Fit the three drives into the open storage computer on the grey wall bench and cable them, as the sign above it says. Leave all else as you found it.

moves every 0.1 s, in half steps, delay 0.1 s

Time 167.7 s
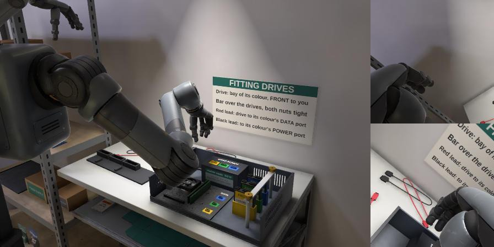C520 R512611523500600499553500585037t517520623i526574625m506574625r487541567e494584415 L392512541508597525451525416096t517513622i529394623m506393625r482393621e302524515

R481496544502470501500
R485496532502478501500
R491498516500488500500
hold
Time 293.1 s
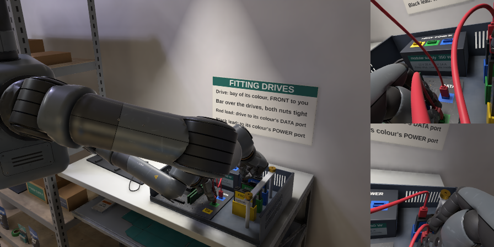C520 R547627471480593532590504543000t516539623i524555626m506543619r486543556e509552363 L520648472537593505499505400000t516458621i524442626m506455621r486458557e422594483

R498516499 L498514499
hold
hold
hold
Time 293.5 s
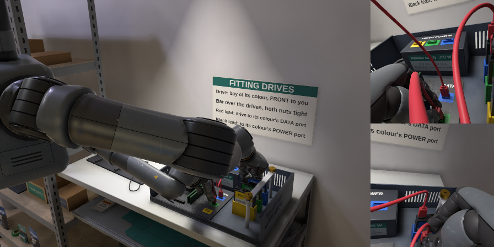C520 R547627471480592533590504543000t516539623i524555626m506543619r486543556e509552363 L520648471537593505499506400000t516458621i524442626m506455621r486458557e422594483

hold
R500518500499494502500 L498518499499494502500
R500522500499490502500 L498522499499492502500e509494492
R497526500499502502500 L497526500499502504500e506492511
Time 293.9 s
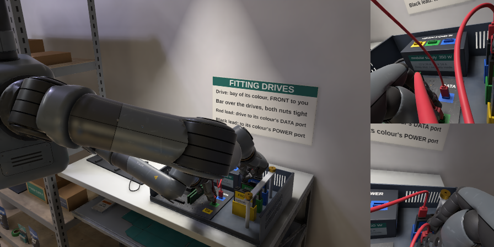C520 R547627471480592533589504545000t516539623i524555626m506543619r486543556e509552363 L520648471537593505501506400000t516458621i524442626m506455621r486458557e423594482

R496530499496514502500 L497528503499512504500e496498523
R496532499496508502500 L497530503
R496530499499498502500t508536481 L497532500496500505500
Rt507541475i498471486 L497530500496496505500
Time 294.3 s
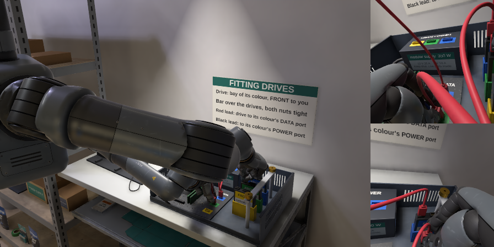C520 R547628471482593533591503542000t516540623i524555626m506544619r486543556e509553363 L520649471538592505497507400000t516457621i524442626m506455621r486458557e423593486

R496530499497498503500
L496528505498498506500
R497530500
hold
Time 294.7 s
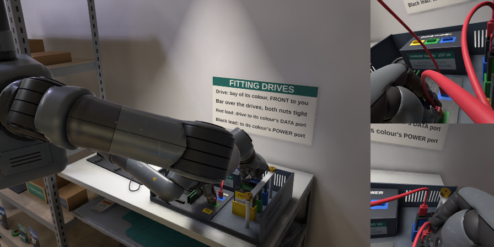C520 R547628470481592534590503543000t516541622i524557627m506544620r486543556e509554363 L520649471538592505498506400000t516457621i524442627m506455621r486458557e423593485

R499528502 L496526505
R500518503 L498518506
R502508504 L500508506
R502500504 L500502506
R502492504 L500494506
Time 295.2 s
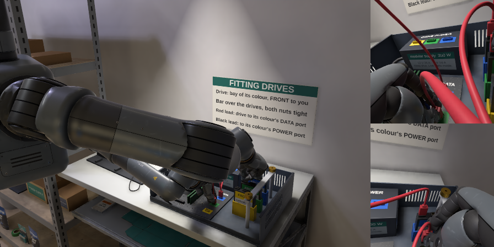C520 R547628470480592533590504543000t516541622i524557627m506544620r486543556e509553363 L520649471537593505499506400000t516457621i524442627m506455621r486458557e423593485

R502492504 L500494503
hold
R502492501
hold
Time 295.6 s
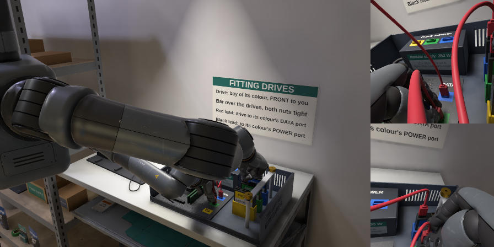C520 R547628471479593532590505543000t516541623i524557627m506544620r486543556e509552363 L520648472536593504499505400000t516457621i524442627m506455621r486458557e423593485

R502494501t505531484i498476490m500493495 Lt507464479i498530486r500499500
R502496501t502511496i499492498m500498499 L500498500t505474487i498522490m500505496r500500502
R500498503t500499500i500501500m500501500 L500500500t502496498i500506496m500492502r500502506
Rt500499500i500501500 Lt501512502i501492500m500482504r500502507
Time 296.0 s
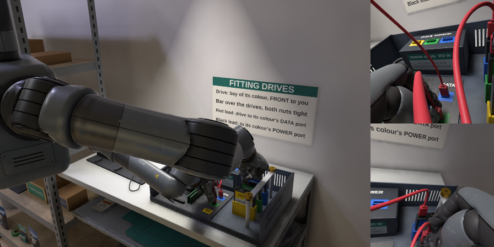C520 R547628471479593532590505543000t516541623i524557627m506544620r486543556e509552363 L521648472536593504499505400000t516457622i524442627m506455621r486457557e424593485

R502496501500500500500t500499500i500501500m500502500 L497498503t501515502i501494498m500483504
R510484495t499499499i500502499m500503500 L487484509t501516502i501494498m500485503r500501505
R518466489498498499500t499496499i501507499m500508501r500499502e504470493 L476468516499502502500t500507501i500498499
R522446484495494496500t500489500i501511499m500515504r500499505e503452487 L466456524502510507500t500501500m500498500
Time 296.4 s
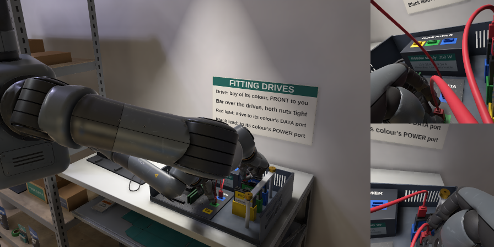C520 R548627470479593532590505543000t517537623i525559627m506546619r486543556e509551363 L520647472536593504499505400017t517470623i525436625m506437624r487460564e423593486

R517432483492488493500t500491501i501506499m500515504r500499505e505442491 L458452530502518513500
R513418485488480490500t501495501i500501499m500511503r500499506 L456454533503524518500i500501500
R509408487485474487500m500506502r500499505 L456456536504528522500
R506406487482472487500i500498499r500499504 L456456536506530524500e471482565
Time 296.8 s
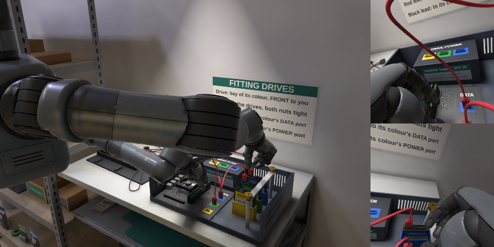C520 R552613467482595525586503551019t516529623i525567625m506561623r487541562e510540360 L511637478529596502487506401020t517471623i525435625m506435624r487460566e416593498

R505412488484474488500r500500503 L454454535504530522500e472478563
R504426490486478488500i500499500 L456454533504530522500e472476557
R501446493489482491500r500500501 L457456534504530522500
R501472496 L457458534503530524500
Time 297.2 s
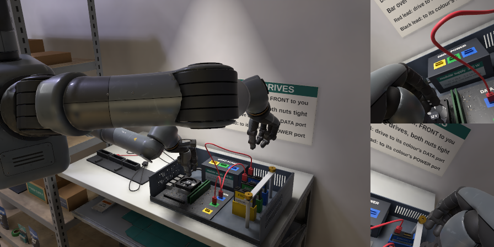C520 R554594464488599512575502566018t517529623i525565624m506564625r487540566e509528359 L501627486513599501464506407020t517471623i525435625m506435624r487460567e409589511

R501490498 L457458532504530522500
L465466525503524518500
L475474520502518513500
L487486509501510508500
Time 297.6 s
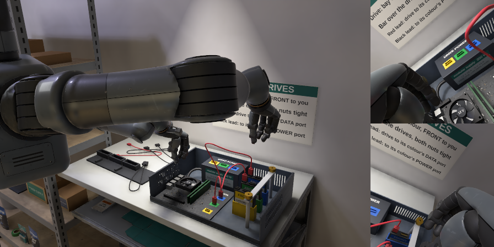C520 R554590463489599509572502569018t517529623i525565625m506564625r487540567e509526358 L492619493498600503444501417020t517471623i525435625m506435624r487460567e403584520

hold
hold
hold
L500500500
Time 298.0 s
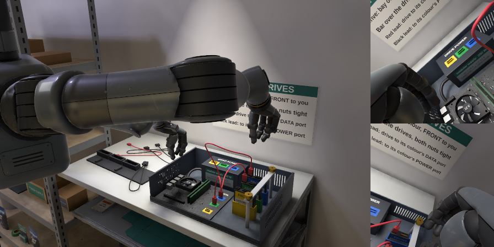C520 R554590463489599509572502569018t517529623i525565625m506564625r487540567e509526358 L490617494494600504441500420020t517471623i525435625m506435624r487460567e402583522

hold
Le494526479
Le488556453
Le485568437
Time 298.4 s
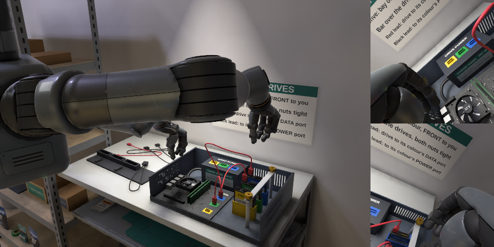C520 R554590463489599509572502569018t517529623i525565625m506564625r487540567e509526358 L490617494494600503441499420020t517471623i525435625m506435624r487460567e402585520

Le486564430
Le489558424
Le490552420
L498502499e493542423
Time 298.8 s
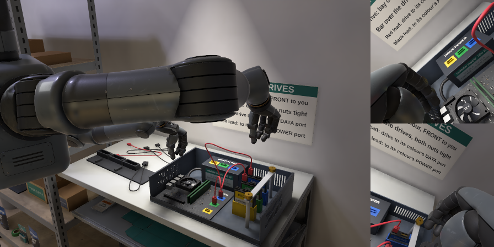C520 R554590463489599509572502569018t517529623i525565625m506564625r487540567e509526358 L490617494494600503441499419020t517471623i525435625m506435624r487460567e399598506

Le496524452
hold
hold
hold
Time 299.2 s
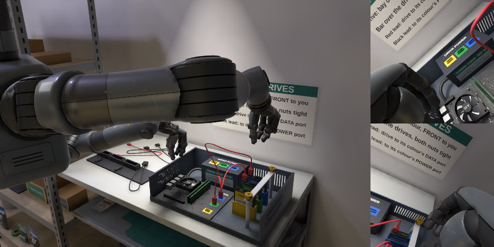C520 R554590463489599509572502569018t517529623i525565625m506564625r487540567e509526358 L490617494494600504441500419020t517471623i525435625m506435624r487460567e398604495

Li500499500m500501500
L500500500t500507502i501491502m500506496
Lt499521503i502476503m500517481
Lt499534500i503466500m500519466
Lt500534497i503469497m500512461
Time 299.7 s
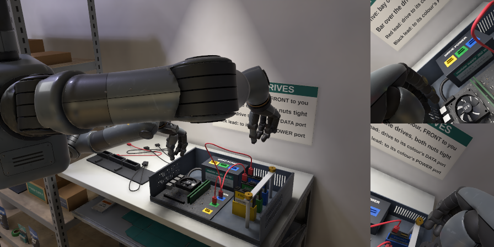C520 R554590463489599509572502569018t517529623i525565625m506564625r487540567e509526358 L490617494495600504441500419028t517479625i526425627m506443618r487460567e398604495

Lm500505473
R500500500 Lm500502487
Lm500501494
Lm500500496
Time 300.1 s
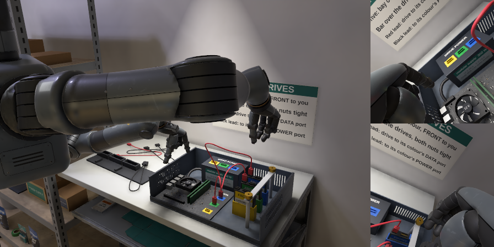C520 R554590463489599509572502569018t517529623i525565625m506564625r487540567e509526358 L490617494495600504441500419069t517511622i529397624m506456579r487460567e398604495

L497496513500502500500t500493502i500504501
L489490543500506500500t500487502i499510501
L478486574498512499500t500486501i499510500
L474486594498516499500t500490500i499508499
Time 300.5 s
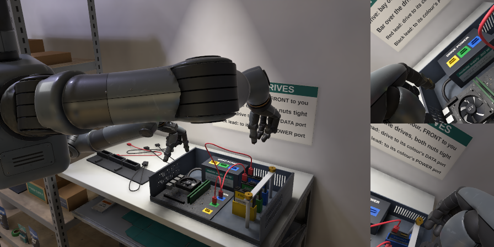C520 R554591463489599509572502569018t517529623i525565625m506564625r487540567e509526359 L489616498494600504439500421062t517507623i528402626m506456575r487460567e396604497

L472490603498516499500t500495500i499508494
L472496606498516499500i499511487
L472506603498516499500t500500496i499512485
L473512601500516497500t500494492i499510489e446482535
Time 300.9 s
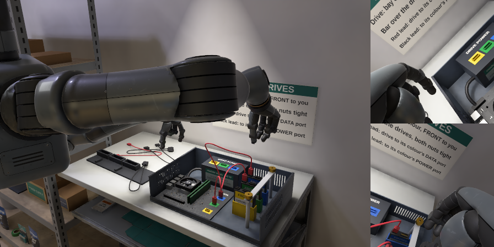C520 R554590463489599509572502569018t517529623i525565625m506564625r487540567e509526359 L484614520496600503430499428044t517497624i527416620m506456575r487460567e386602506

L472520603500516497500t500488484i499510495
L472528603497514497500t500489486i499510499
L473534601497514497500t500491491i499512500
L475534600500516497500t500491497i499505500
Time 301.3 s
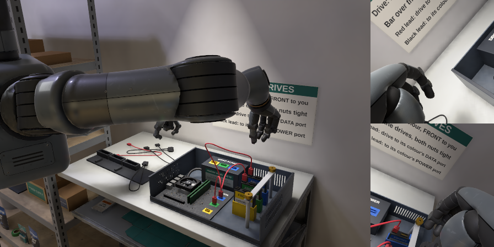C520 R554590463489599509572502569018t517529623i525565625m506564625r487540567e509526359 L478619542497600502422499437026t517485611i526429609m506456575r487460567e376598513

L474534597500516497500t500489499i499505499
L473534598498514499500t500489500i500503500
L473536598498514499500t500491500
L474538597500514497500t501501499i500504498m500500499
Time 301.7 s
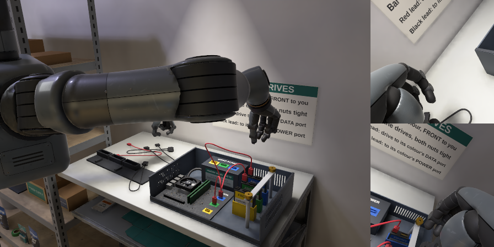C520 R554590463489599509572502569018t517529623i525565625m506564625r487540567e509526359 L473626563498600501415499447011t517474608i525437609m506456575r487460567e371593518

L477550588500514497500t500504500i500501500
L483566572500512497500t500499500
L487578549500508500500t500497500
L493572523t500496500
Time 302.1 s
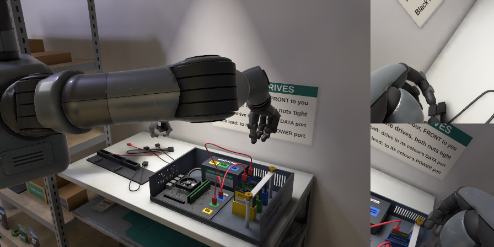C520 R554590463489599509572502569018t517529623i525565625m506564625r487540567e509526359 L468637582500600500410500456010t517474608i525439609m506456575r487460567e373589522

L498552506t501495498i500505498
L500526497t501487494i499512493m500500497r500500498
Lt500501500i500499500m500500501r500499500
Lt499502502m500500501
